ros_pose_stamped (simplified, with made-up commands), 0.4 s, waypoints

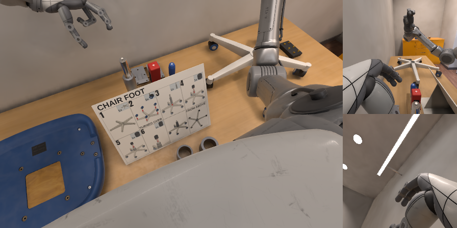R 584 -361 545, -1 100 0, 17 0 99, 46, tips 14 20 134, 26 82 135, 7 82 135, -11 44 71. L 654 -21 369, -51 -30 -81, -28 94 -17, 83, tips 10 -1 134, 25 -100 135, 7 -100 135, -11 -43 71. Base. Camera 114 -30 725, 42 -21 -88, -44 -90 0
right_pose: {position: {x: 0.5845, y: -0.3614, z: 0.5454}, orientation: {x: -0.058, y: -0.706, z: -0.703, w: 0.062}}
right_gripper: {position: 0.0456}
right_thumb: {thumb_x: 0.0135, thumb_y: 0.0198, thumb_z: 0.1339}
right_index: {index_x: 0.0257, index_y: 0.0816, index_z: 0.1354}
right_middle: {middle_x: 0.0068, middle_y: 0.0816, middle_z: 0.1351}
right_ring: {ring_x: -0.0111, ring_y: 0.0439, ring_z: 0.0708}
left_pose: {position: {x: 0.6542, y: -0.0207, z: 0.3688}, orientation: {x: 0.113, y: -0.943, z: 0.125, w: 0.286}}
left_gripper: {position: 0.0830}
left_thumb: {thumb_x: 0.0105, thumb_y: -0.0011, thumb_z: 0.1340}
left_index: {index_x: 0.0254, index_y: -0.1002, index_z: 0.1354}
left_middle: {middle_x: 0.0067, middle_y: -0.1003, middle_z: 0.1352}
left_ring: {ring_x: -0.0111, ring_y: -0.0435, ring_z: 0.0715}
base: {forward: 0.0000, left: 0.0000, turn_left: 0.000}

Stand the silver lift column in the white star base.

right_pose: {position: {x: 0.5860, y: -0.3612, z: 0.5190}, orientation: {x: -0.058, y: -0.708, z: -0.701, w: 0.063}}
right_gripper: {position: 0.0447}
right_thumb: {thumb_x: 0.0131, thumb_y: 0.0199, thumb_z: 0.1334}
right_index: {index_x: 0.0257, index_y: 0.0810, index_z: 0.1354}
right_middle: {middle_x: 0.0063, middle_y: 0.0823, middle_z: 0.1355}
right_ring: {ring_x: -0.0111, ring_y: 0.0439, ring_z: 0.0709}
left_pose: {position: {x: 0.6546, y: -0.0213, z: 0.3419}, orientation: {x: 0.111, y: -0.944, z: 0.124, w: 0.284}}
left_gripper: {position: 0.0826}
left_thumb: {thumb_x: 0.0106, thumb_y: -0.0010, thumb_z: 0.1340}
left_index: {index_x: 0.0253, index_y: -0.1004, index_z: 0.1354}
left_middle: {middle_x: 0.0066, middle_y: -0.1002, middle_z: 0.1352}
left_ring: {ring_x: -0.0111, ring_y: -0.0435, ring_z: 0.0708}
base: {forward: 0.0000, left: 0.0002, turn_left: 0.000}
